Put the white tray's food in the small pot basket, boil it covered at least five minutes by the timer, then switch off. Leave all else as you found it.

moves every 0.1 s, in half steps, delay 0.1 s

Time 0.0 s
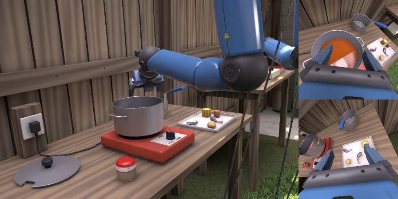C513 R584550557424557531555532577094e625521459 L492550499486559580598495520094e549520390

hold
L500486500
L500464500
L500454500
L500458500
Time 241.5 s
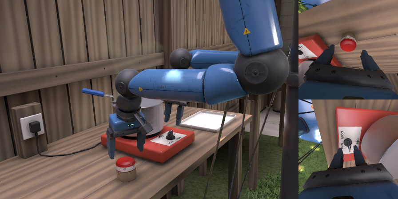C513 R517577477487598516412481543034e602519487 L476584433486595528411500455083e551518374

hold
hold
hold
hold
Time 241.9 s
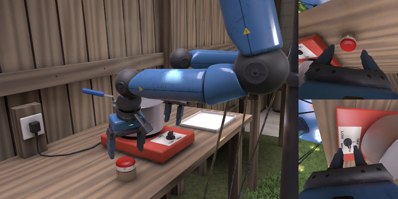C513 R517577477487598516412481543034e602519487 L476584433486595528411500455083e551518374

hold
hold
hold
hold
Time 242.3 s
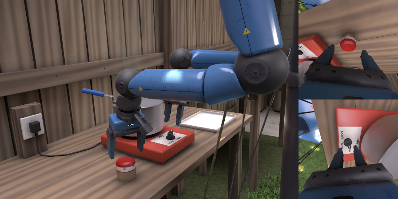C513 R517577477487598516412481543034e602519487 L476584433486595528411500455083e551518374

hold
hold
hold
hold
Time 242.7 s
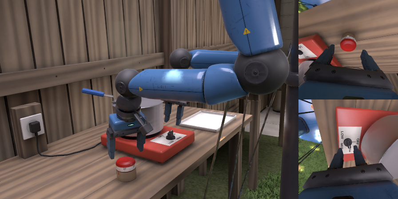C513 R517577477487598516412481543034e602519487 L476584433486595528411500455083e551518374

hold
hold
hold
hold
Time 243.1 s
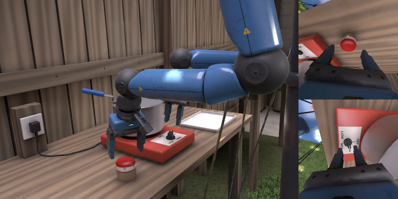C513 R517577477487598516412481543034e602519487 L476584433486595528411500455083e551518374

hold
hold
hold
hold
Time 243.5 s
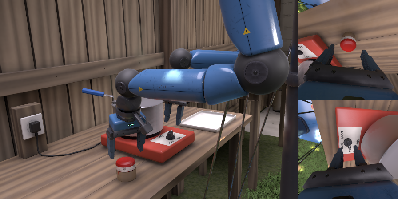C513 R517577477487598516412481543034e602519487 L476584433486595528411500455083e551518374

hold
hold
hold
hold
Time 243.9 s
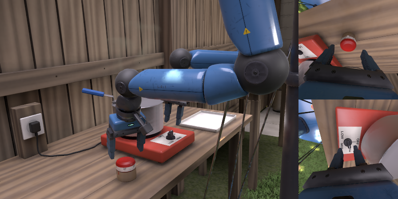C513 R517577477487598516412481543034e602519487 L476584433486595528411500455083e551518374

hold
hold
hold
hold
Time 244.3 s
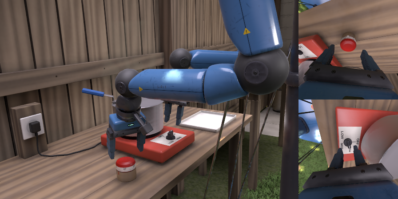C513 R517577477487598516412481543034e602519487 L476584433486595528411500455083e551518374

hold
hold
hold
hold
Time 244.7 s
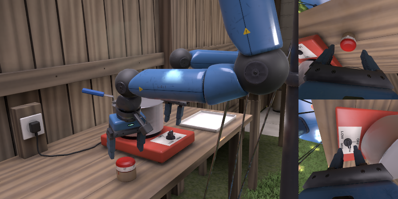C513 R517577477487598516412481543034e602519487 L476584433486595528411500455083e551518374

hold
hold
hold
hold
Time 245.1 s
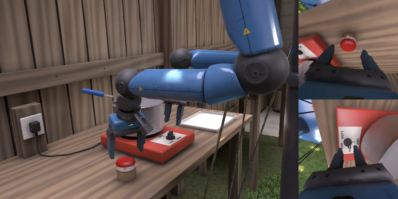C513 R517577477487598516412481543034e602519487 L476584433486595528411500455083e551518374

hold
hold
hold
hold
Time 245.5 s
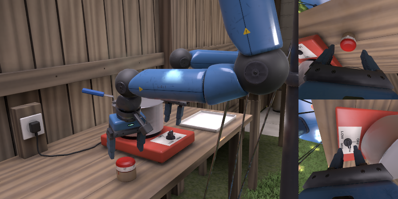C513 R517577477487598516412481543034e602519487 L476584433486595528411500455083e551518374

hold
hold
hold
hold
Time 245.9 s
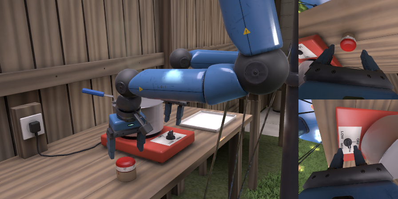C513 R517577477487598516412481543034e602519487 L476584433486595528411500455083e551518374

hold
hold
hold
hold
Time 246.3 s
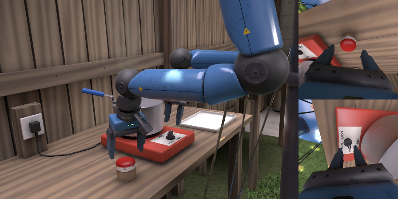C513 R517577477487598516412481543034e602519487 L476584433486595528411500455083e551518374

hold
hold
hold
hold
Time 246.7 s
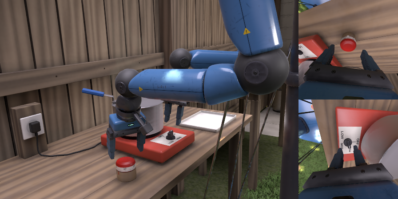C513 R517577477487598516412481543034e602519487 L476584433486595528411500455083e551518374

hold
hold
hold
hold
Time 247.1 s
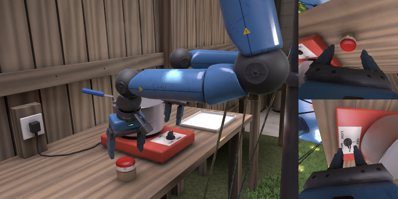C513 R517577477487598516412481543034e602519487 L476584433486595528411500455083e551518374

hold
hold
hold
hold
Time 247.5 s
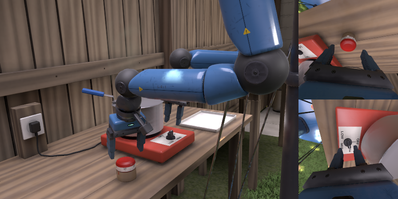C513 R517577477487598516412481543034e602519487 L476584433486595528411500455083e551518374

hold
hold
hold
hold
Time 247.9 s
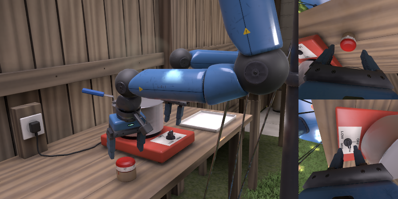C513 R517577477487598516412481543034e602519487 L476584433486595528411500455083e551518374

hold
hold
hold
hold
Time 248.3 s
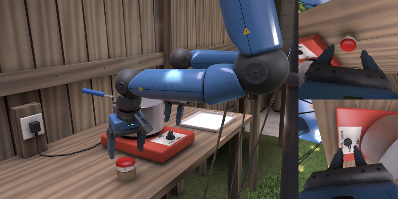C513 R517577477487598516412481543034e602519487 L476584433486595528411500455083e551518374

hold
hold
hold
hold
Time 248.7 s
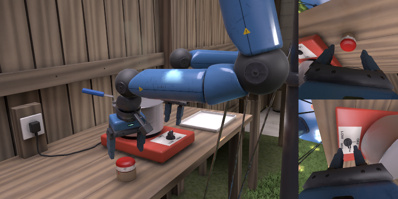C513 R517577477487598516412481543034e602519487 L476584433486595528411500455083e551518374

hold
hold
hold
hold
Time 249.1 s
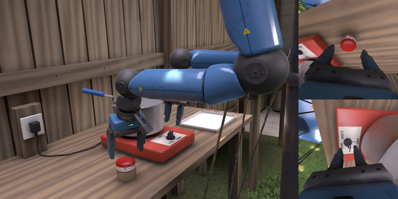C513 R517577477487598516412481543034e602519487 L476584433486595528411500455083e551518374

hold
hold
hold
hold
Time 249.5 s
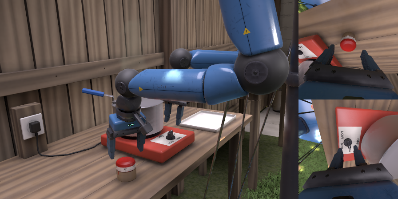C513 R517577477487598516412481543034e602519487 L476584433486595528411500455083e551518374

hold
hold
hold
hold
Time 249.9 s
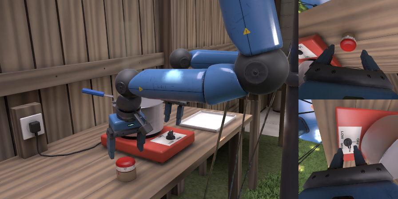C513 R517577477487598516412481543034e602519487 L476584433486595528411500455083e551518374

hold
hold
hold
hold
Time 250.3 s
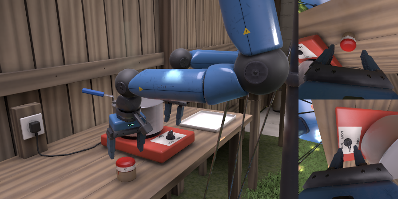C513 R517577477487598516412481543034e602519487 L476584433486595528411500455083e551518374

hold
hold
hold
hold
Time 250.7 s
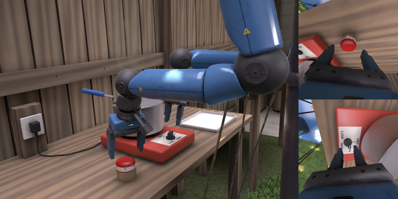C513 R517577477487598516412481543034e602519487 L476584433486595528411500455083e551518374

hold
hold
hold
hold
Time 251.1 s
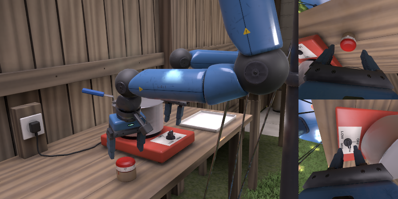C513 R517577477487598516412481543034e602519487 L476584433486595528411500455083e551518374

hold
hold
hold
hold
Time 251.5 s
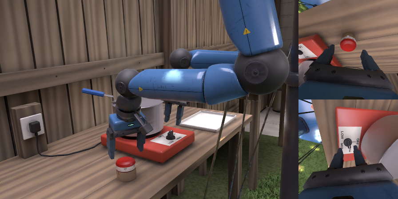C513 R517577477487598516412481543034e602519487 L476584433486595528411500455083e551518374

hold
hold
hold
hold
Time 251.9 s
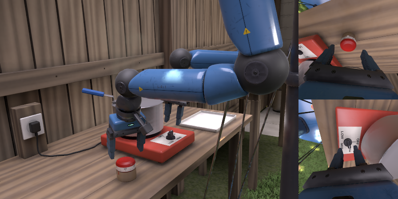C513 R517577477487598516412481543034e602519487 L476584433486595528411500455083e551518374

hold
hold
hold
hold
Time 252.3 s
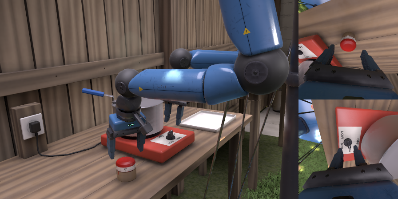C513 R517577477487598516412481543034e602519487 L476584433486595528411500455083e551518374

hold
hold
hold
hold
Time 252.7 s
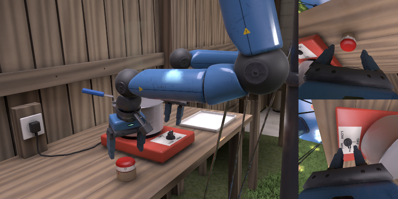C513 R517577477487598516412481543034e602519487 L476584433486595528411500455083e551518374

hold
hold
hold
hold
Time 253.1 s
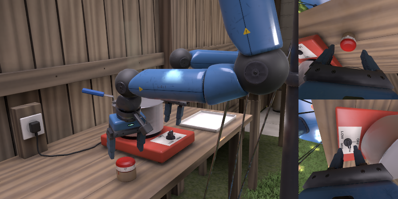C513 R517577477487598516412481543034e602519487 L476584433486595528411500455083e551518374

hold
hold
hold
hold
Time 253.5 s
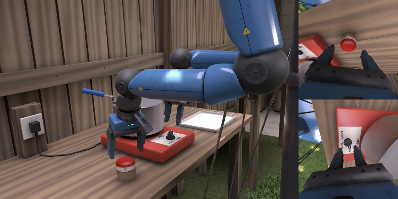C513 R517577477487598516412481543034e602519487 L476584433486595528411500455083e551518374

hold
hold
hold
hold
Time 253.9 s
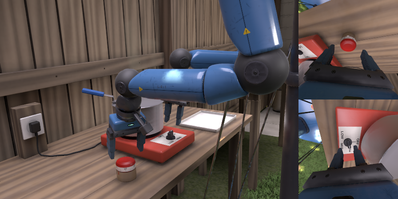C513 R517577477487598516412481543034e602519487 L476584433486595528411500455083e551518374

hold
hold
hold
hold
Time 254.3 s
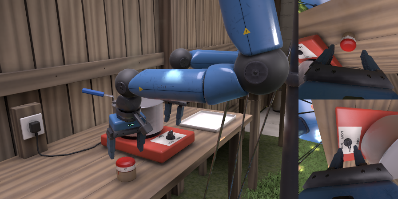C513 R517577477487598516412481543034e602519487 L476584433486595528411500455083e551518374

hold
hold
hold
hold
